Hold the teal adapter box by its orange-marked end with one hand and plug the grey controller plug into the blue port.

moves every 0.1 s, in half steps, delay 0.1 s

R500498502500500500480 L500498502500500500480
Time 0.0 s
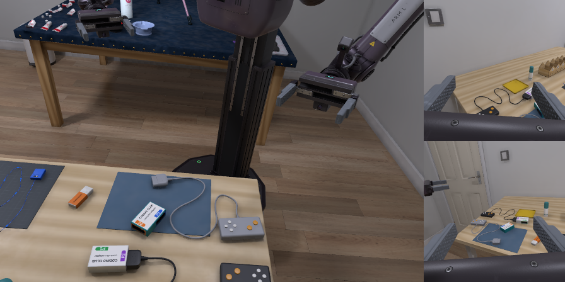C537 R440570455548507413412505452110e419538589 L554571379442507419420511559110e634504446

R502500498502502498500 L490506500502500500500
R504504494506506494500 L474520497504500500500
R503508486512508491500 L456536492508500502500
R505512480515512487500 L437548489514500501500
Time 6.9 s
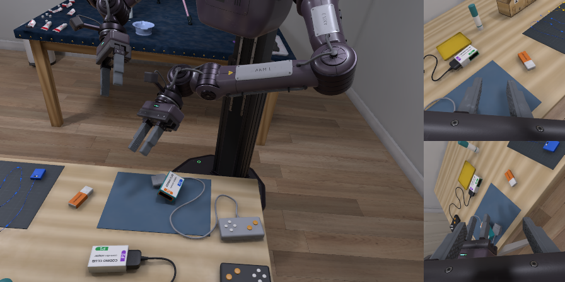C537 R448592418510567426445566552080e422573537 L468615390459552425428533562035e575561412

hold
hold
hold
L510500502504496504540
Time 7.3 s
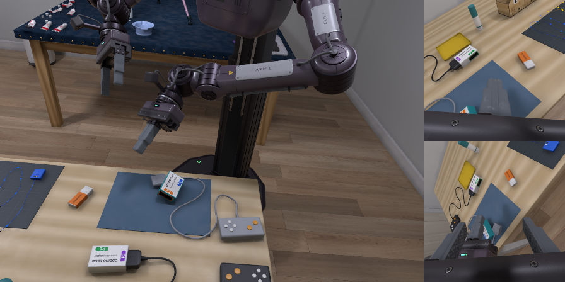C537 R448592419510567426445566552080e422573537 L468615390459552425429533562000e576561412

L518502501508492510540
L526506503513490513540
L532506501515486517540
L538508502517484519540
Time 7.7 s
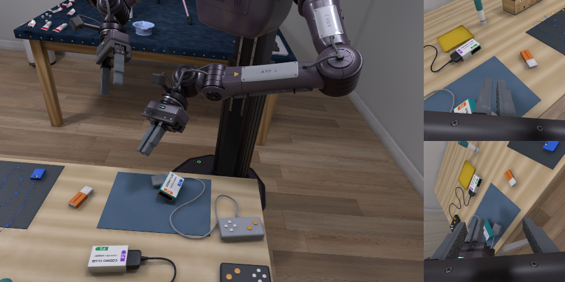C537 R448592419510567426445566552080e422573537 L473616390460555427421520558021e581563414

L540508502519482521540
L540508500519482521540
L538508500519482521531
L538508502519482521500
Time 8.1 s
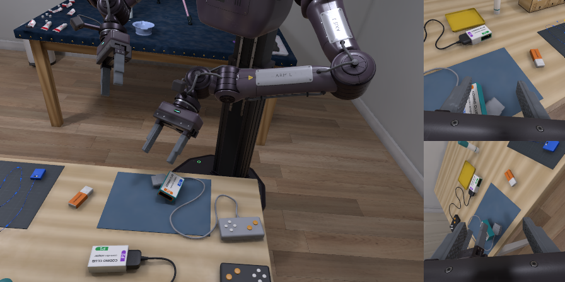C537 R448592419510567426445566552080e422573537 L482618390460559430412498548078e591566418

L538508502519482521500
L538506502521482521500
L538508502519484521500
L536508502517484521500
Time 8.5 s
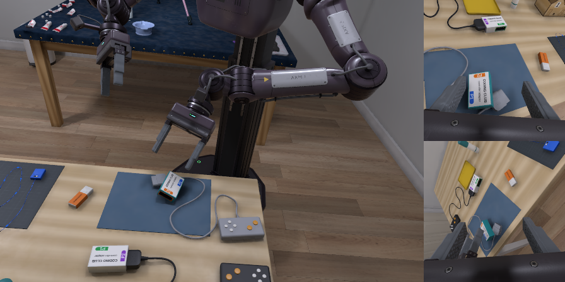C537 R448592419510567426445566552080e422573537 L490620390460563434409477534080e601568423

L534506503517484519500
L526504503515488513500
L518504503510492510500
L510502502504496506500
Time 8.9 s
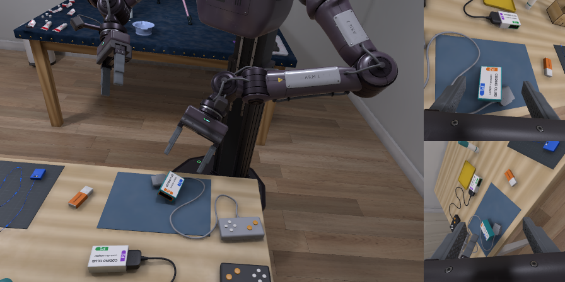C537 R448592419510567426445566552080e422573537 L496622390458565437410464522080e608568427

hold
L500498502500500500500
hold
hold
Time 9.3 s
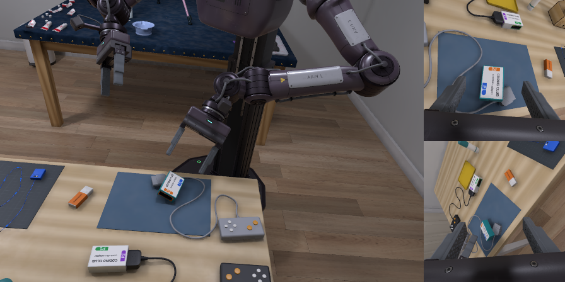C537 R448592419510567426445566552080e422573537 L496622390458565437410463522080e608567427

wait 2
L494514498500500500478
L488530493
L484540491
L482544491502500500500
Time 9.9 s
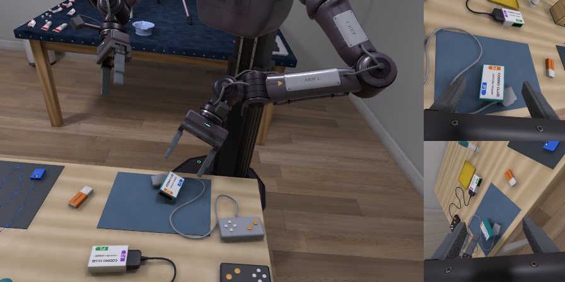C537 R448592419510567426445566552080e422573537 L494626389458566437410463522079e605570427

L482542493
L484534497
L490524500
L496514500
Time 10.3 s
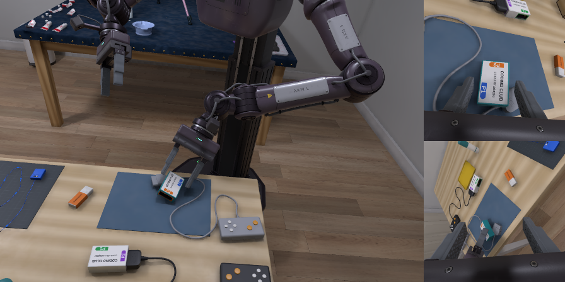C537 R448592418510567426445566552080e422573537 L490635387458566438410463521058e600574427

L498506502
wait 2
L500498502500500500460
L500498502500500500460
L500498502498500500460
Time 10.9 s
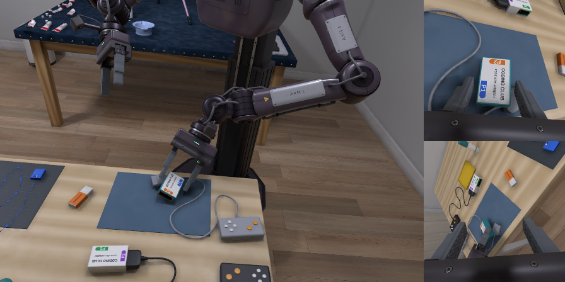C537 R448592419510567426445566552080e422573537 L490637387458566438410463521058e600574427

hold
L502498502500500500460
L502498502500500500460
L502498502500500500490
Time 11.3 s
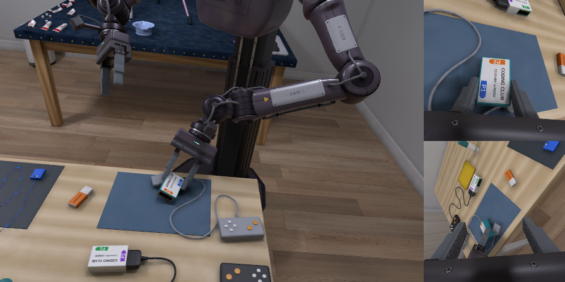C537 R448592419510567426445566552080e422573537 L490637387458566438410463521044e600574427

L500498502500500500490
L500498502500500502490
hold
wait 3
L500480502
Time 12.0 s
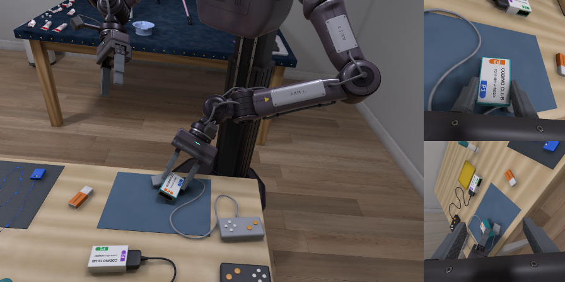C537 R448592419510567426445566552080e422573537 L490637387458566438410462521044e600574427

R502500500 L498462502498502498500
R509504488504500498500 L486448507496502494500
R515508473508498494500 L471444513494504492500
R520514459512498491500 L453452520489510486500
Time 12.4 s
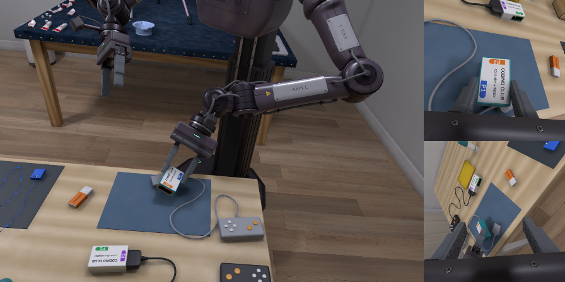C537 R449593416512568428446565553080e423573532 L488628388458565437409465523044e599573426

R526518451516498489500 L445462520483514481500
R528518453516498489500 L453474518479518479500
R522512461514500493500 L466484511479520479500
R519508473512500495500 L484490505481522481500
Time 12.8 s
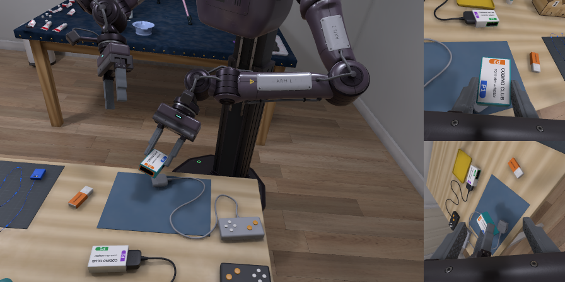C537 R454597406518574436450563559080e427570517 L477621391460563433409482538044e588572420

R515504483510502498500 L496494500481524481500
R513504487510502500500 L498498496481526481500
R511504485510502500500 L498498496481526481500
R509506484510502500500 L498498496481524481500
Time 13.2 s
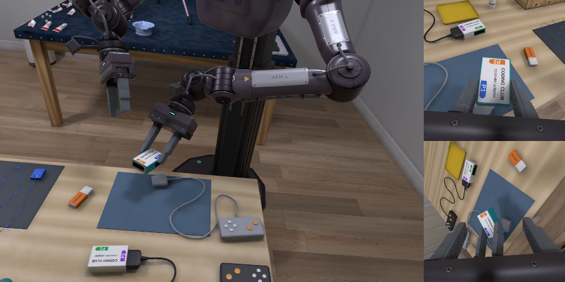C537 R458599401519579442452559565080e430567509 L476620391457559432417502555044e587565416

R511506483510502500500 L498498496479524481500
R513504485510500500500 L498498496479526481500
R511504487510500498500 L500498496481526481500
R511504487510502498500 L500498496481524481500
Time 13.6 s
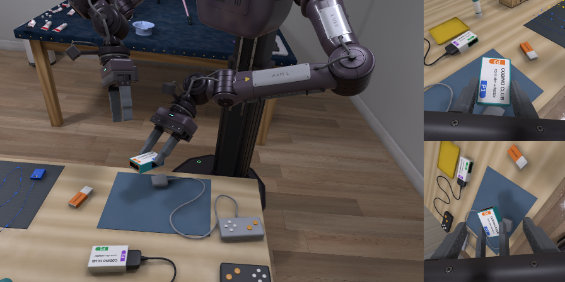C537 R460600397519583448453554570080e433563502 L475620389452555432430523568044e586559413

R511504485508502500500 L498498496481524483500
R513510483508502500500 L498498498481522483500
R511518483508502500500 L498498498483520485500
R511526481506500500500 L498498500487514489500
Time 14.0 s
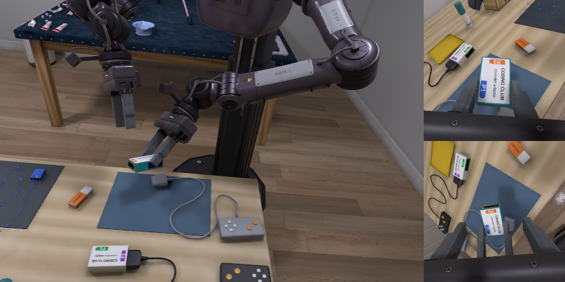C537 R463603393519587454454549574080e437560495 L475620388448553433447542574044e585554411

R511534479 L500498500494510492500
R511538481
R507532486
R504516496
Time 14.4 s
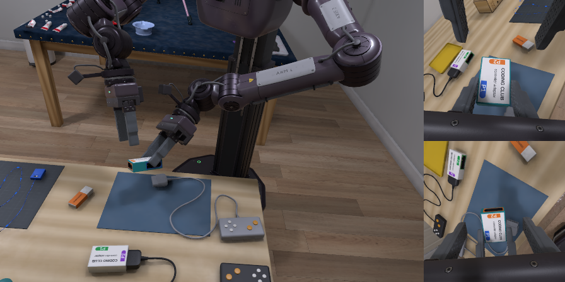C537 R465611388520588456454548575080e442560492 L475620387446552434454547575044e586553410

R502502502 L498498504498500500500
R500498504
hold
hold
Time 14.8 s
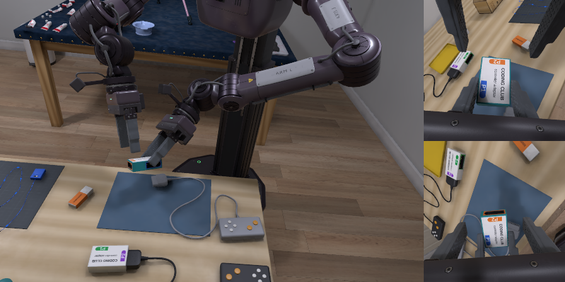C537 R465612387519588456454548575080e442560492 L475620387446552434454548575044e585553410

hold
R500496506
hold
hold
L500498504
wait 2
R504510496500500500483
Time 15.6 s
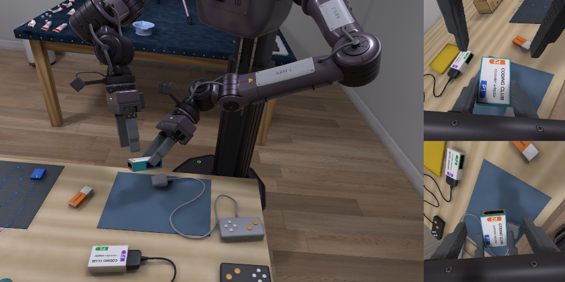C537 R465612387519588456454548575080e442560492 L475620387446552434454548575044e585553410

R507524488
R509532482
R507536482500500502500
R507528488
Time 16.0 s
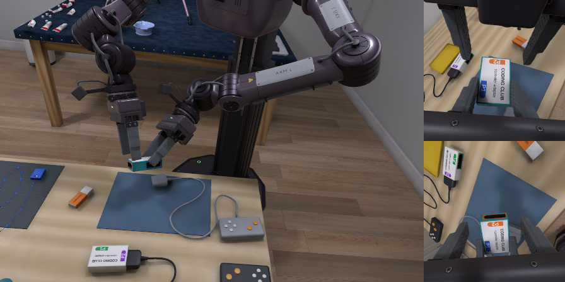C537 R467618384520588456454548575063e446559489 L475620387446552434454548575044e585553410

R506518496
R502508500
hold
hold
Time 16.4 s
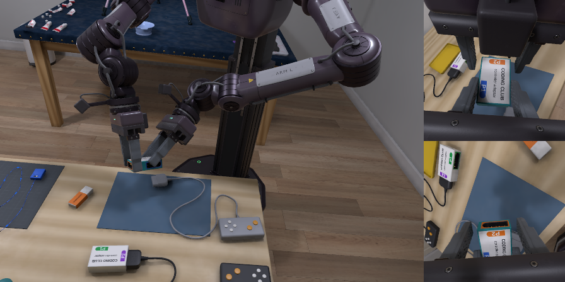C537 R468622382519588456454547575063e448559488 L475620388446552434454548575044e585553410

R500496504500500500460
R500498504500500500460
R500498504500500500460
hold
R500496504500500500460
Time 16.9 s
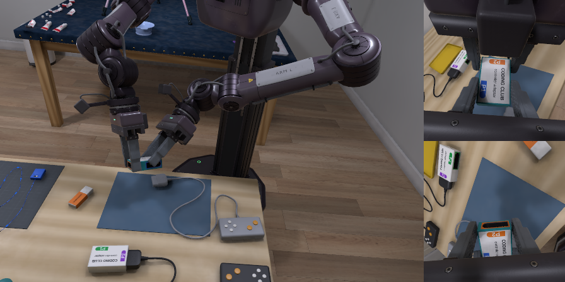C537 R468622382519588456454547575045e448559487 L475620387446552434454548575044e585553410

R500496504500500500490
R500496504500500500490
R500498504500500500490
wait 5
L500498504500500500517
hold
hold
hold
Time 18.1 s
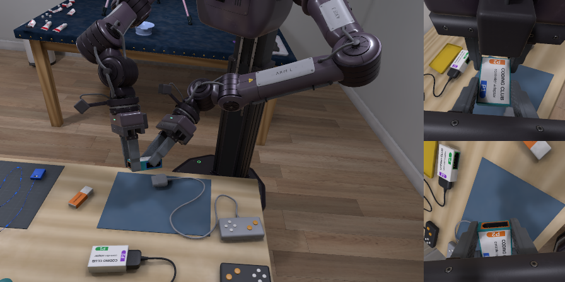C537 R468622382519588457454547575044e448559487 L475620388446552434454548575055e585553410

L500498502
hold
R500496504 L506492508
R498492506 L515484519
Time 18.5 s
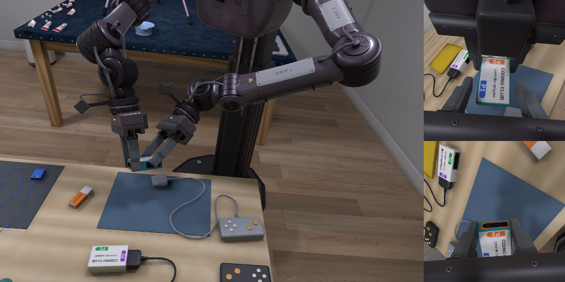C537 R468622382519588457454547575044e448559487 L475620388446552434454548575061e586553410

R496488508498500500500 L527480531500502500500
R494488508494498502500 L540482538504504500500
R490490506490496504500 L552494534508508502519
R482490503484494507500 L563514523514514503500
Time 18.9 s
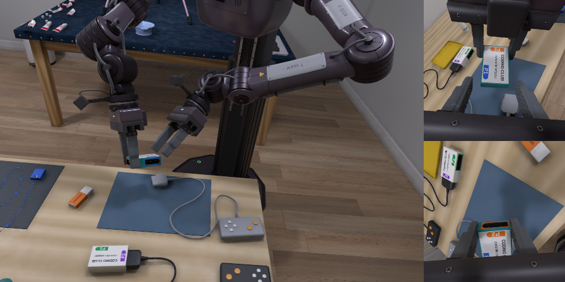C537 R466620383518587453452549573044e445561490 L483617395444554438456545578061e595550412

R478490499480490511500 L573536511518518505500
R474490499477488515500 L578554501522522507500
R474492497473486515500 L574556497526522505500
R472492497471486515500 L560548495526518499500
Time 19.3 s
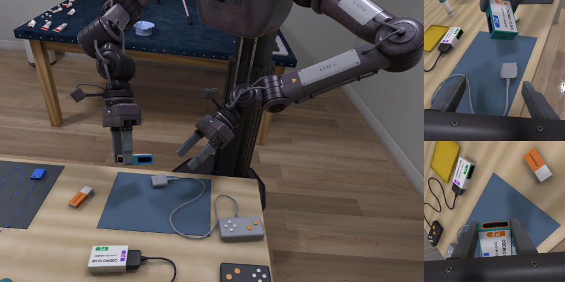C537 R461618381514579441440555559044e438565498 L500627395433560457468529590080e612544418

R474492499473486515500 L534536497524514493500
R476490499473486513500 L504520498521506485500
R478492499473486513500 L482506497519500475500
R478492499473486513500 L466496497519498469500
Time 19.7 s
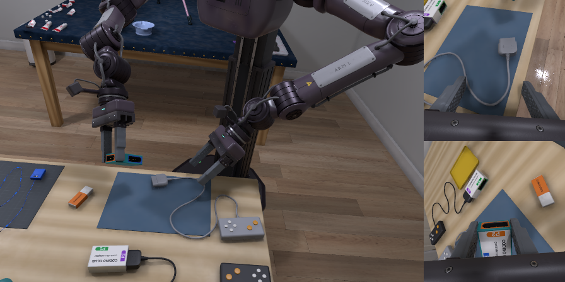C537 R456616381513567427429557540044e432568507 L502633394438573471475516596080e611542417

R480490499475486513500 L460490496519496467500
R480490499475486515500 L460488498517494467500
R480490499473486515500 L460488498516494465500
R480490499473486513500 L460488500516496465500
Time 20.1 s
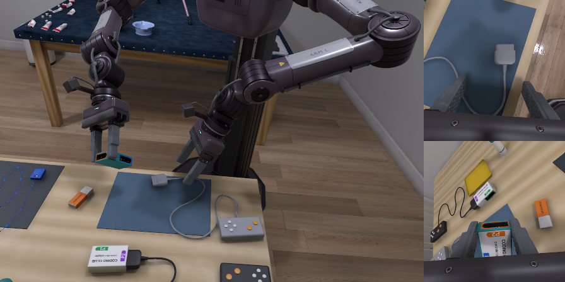C537 R451615380514553416419555521044e428569513 L494631393459589481475510596080e593541409

R480490501473486513500 L460488500517496467500
R480490501475486513500 L462488500517496467500
R482490501475486513500 L462486500517496467500
R482490501475486513500 L464486500517494467500
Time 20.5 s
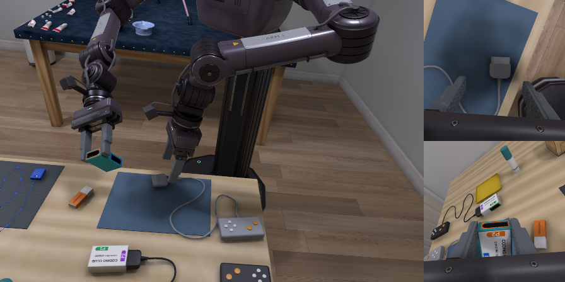C537 R447613379519538409412548501044e427570517 L485628392483598492474503596080e568539405

R486492503478488511500 L468488501515496471500
R490494502484492509500 L476490503511498479500e403482518
R494494502488494507500 L486492503505498488500
R498496502494498502500 L496494500
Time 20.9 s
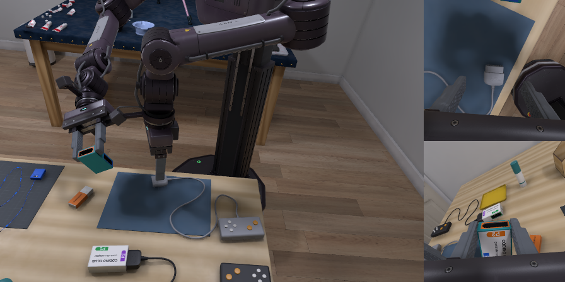C537 R444612379524527407409541489044e427571518 L479626392499600500471500596080e549536409

hold
hold
hold
hold
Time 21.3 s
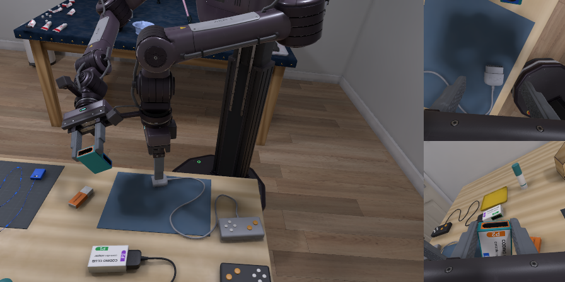C537 R444612379524527407409541489044e427571518 L479626391500600500471500596080e548536409

hold
R502496500
hold
R502498502
hold
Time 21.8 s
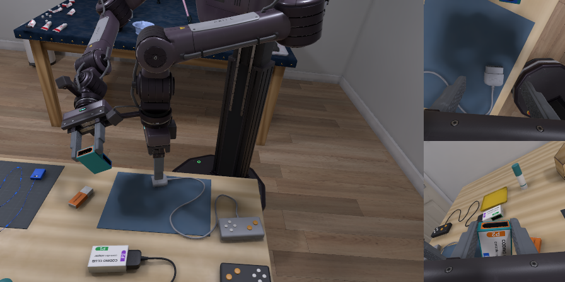C537 R444612379524527407410541489044e427571517 L479626391500600500471500596080e548536409

hold
L510512506500498500474e494498500
L518526509
L522538509500498500500
L522548509498498500500
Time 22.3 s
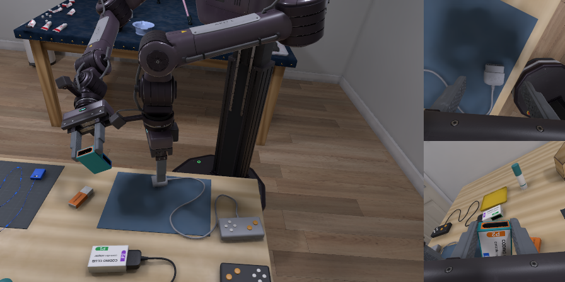C537 R444612379524527407410541489044e427571517 L481630392500600500470500595066e550537408

L514546505498498500500
L506538504
L502526502
L500516502
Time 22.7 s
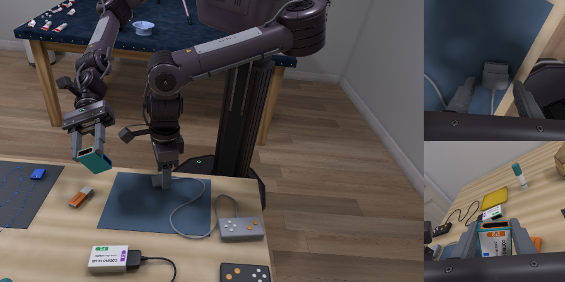C537 R444612379524527407410541489044e427571517 L484640393500600500469500595054e550541409

L500506502500500500500
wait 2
L502498502500500500460
L502498502500500500460
L502498502500500500460
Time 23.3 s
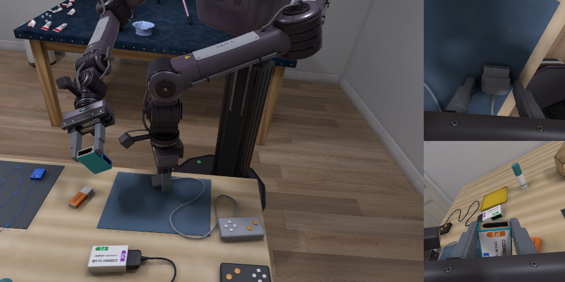C537 R444612379524527407410541489044e427571517 L484642393500600500469500595054e550542409

hold
hold
L500498502500500500460
L500498502500500500490
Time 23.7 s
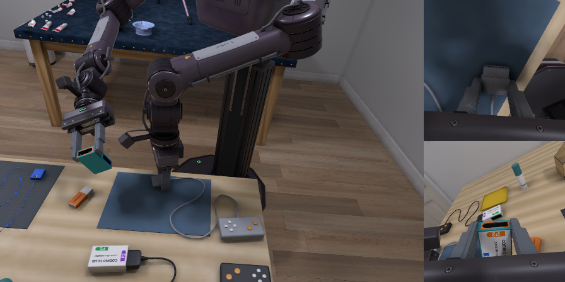C537 R444612379524527407410541489044e427571517 L484642393500600500469500595036e549542409

L502498504500500500490
L502498504500500500490
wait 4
L502480502e494486498
R502498502 L502460502
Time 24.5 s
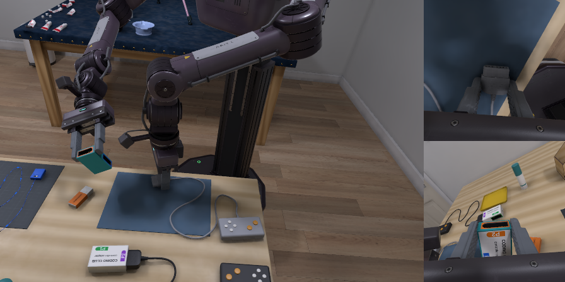C537 R444612379524527407410541489044e427571517 L484642393500600500469500595036e550541409

R506494504496498502500 L502450504504500506500
R514492507490494506500 L502452508508498510500
R523490511482492511500 L504464510515498515500
R527488513477490513500 L505478512521498521500
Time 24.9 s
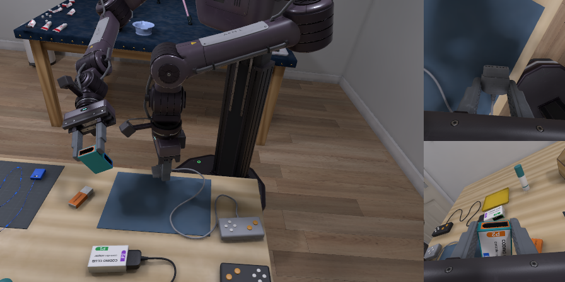C537 R446611379526523406409537484044e427572518 L484632394495600504468494595036e557537406

R531486515473488515500 L505488512525498525500
R535486516471486517500 L505490514525498527500
R535484518471486517500 L505492514525498527500
R535484518471486515500 L505490514525498529500
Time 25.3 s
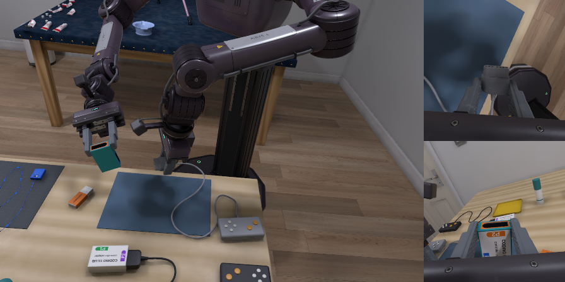C537 R453608382533507406407521469044e428575520 L485629396477595522470471591036e569540405

R535486518471484515500 L507490516525498529500
R535486518471484517500 L509490516527498527500
R537484518471484515500 L507488516527498527500
R535486520471482515500 L507486514525498529500
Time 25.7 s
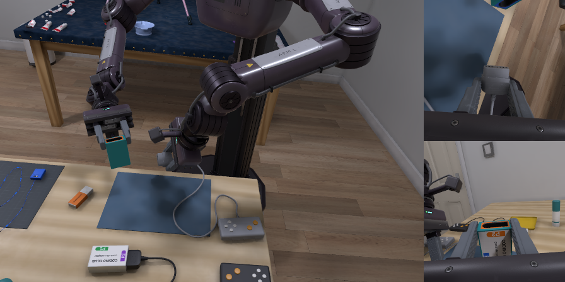C537 R461606386543492410410501456044e431577519 L486627399458581540478448583036e579544407

R535486520469482515500 L507488516523498529500
R537486520469482515500 L509486516525496529500
R537486522471484515500 L509486514525496529500
R535486520473484515500 L509486512525498527500
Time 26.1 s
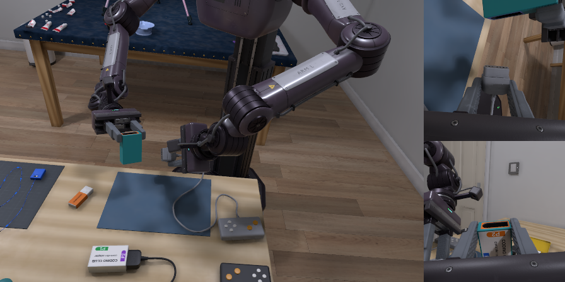C537 R469603390557478421418480447044e434578515 L488625402441561552489430570036e586549409

R531488521475484515500 L502484510521498525500
R525490517477486513500 L496482506519498521500
R519492513482490509500 L488480497515498515500
R512494509490494504500 L479480489508500510500
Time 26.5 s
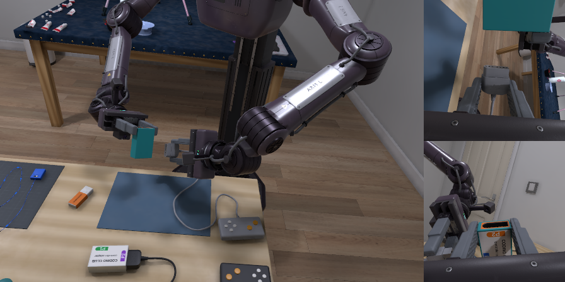C537 R475601393568471432427461444044e437578511 L488621402431541560501419558036e587553410

R506494508494498502500 L477482487504500506500
R500496506498500500500 L479486489
R500498504 L490492494
hold
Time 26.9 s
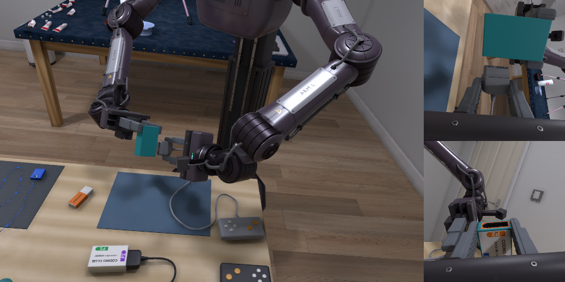C537 R476601394569470434428458444044e437578511 L483618399430537561505417555036e582553409

L500498502
hold
hold
hold
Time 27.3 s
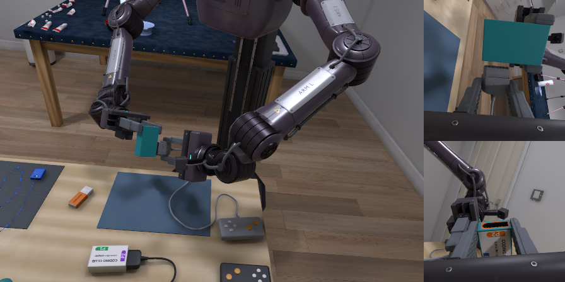C537 R476601394569470434428458444044e437578511 L483618399430537561504417555036e582553409

hold
R498496506 L498498506
hold
hold
hold
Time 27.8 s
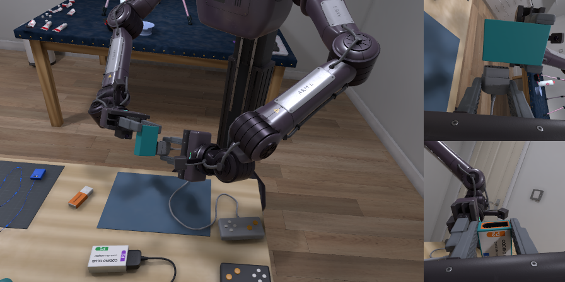C537 R476601394569470434428459444044e437578511 L483618399430537561505417556036e582553409

L498492500
L496486498498500498500
L494486498
L494492498
R500498504 L494496498
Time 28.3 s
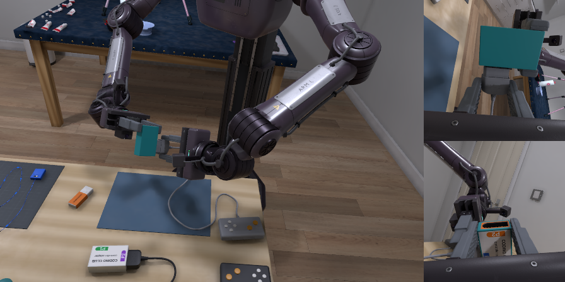C537 R476601394569470434428458444044e437578511 L482616398430538560504417556036e581552409

L492494498
R502500504 L492492498
R504500506502498500500 L492492498500500502500
hold
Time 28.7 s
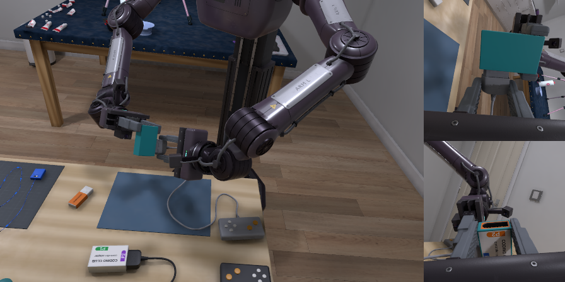C537 R476600394568470434428458445044e437578511 L481616397430538561504417556036e579551408

L496494500
hold
hold
R506502508502496498500 L494494498
R508504510504496498500 L490492494
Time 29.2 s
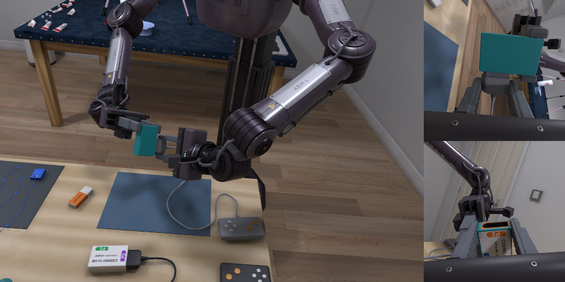C537 R476600394569470434428458444044e437578511 L481616397430537561504417555036e578551408

R510504510 L488490495
R512504509504494498500 L488488493
L488488493
R515506511506494498500 L486486491
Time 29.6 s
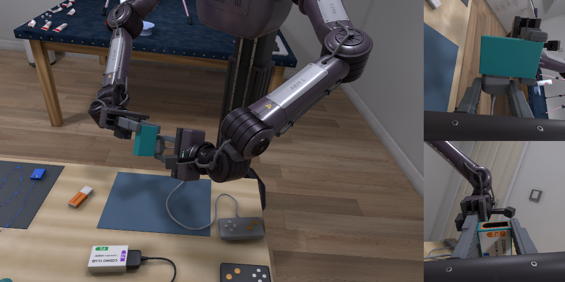C537 R475601394569470434428458445044e437578511 L480615396431537562504417555036e576551408

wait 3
R517506511
L492490494498496502500
hold
hold
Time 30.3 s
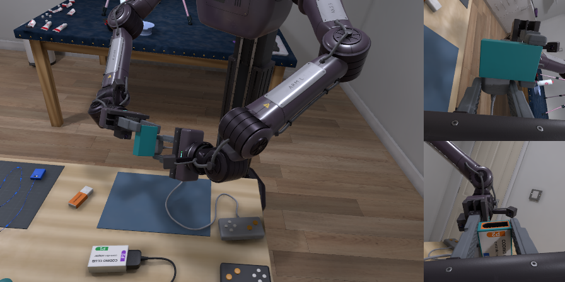C537 R475601394568470433428459445044e437578511 L479615396431537562504417555036e576551408

R517506513
R517506513506492498500 L490488492
hold
L490488492
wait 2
R519508515 L490488492
R521508515 L488488493
hold
